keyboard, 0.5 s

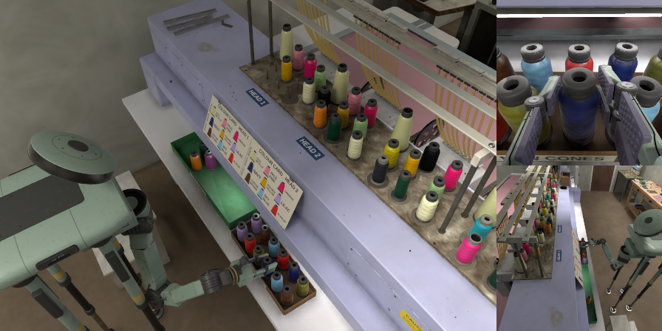R -23 1457 785, 81 33 48, 51 0 -86, 42. Base. Camera 1561, -5 75 66, 100 7 0

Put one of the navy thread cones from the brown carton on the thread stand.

> a13 r83 s8 x22
